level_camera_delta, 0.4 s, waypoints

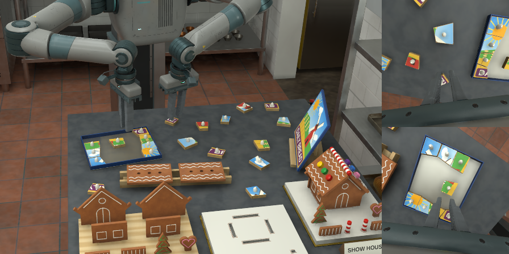R -184 976 1601, 0 100 -1, -55 0 83, 22. L -26 984 1697, -8 99 12, -82 0 -57, 22. Base. Camera 1048, 2 52 85, 100 -3 0

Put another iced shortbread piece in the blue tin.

R598506597501458500500 L623501547520559507500 B500500500
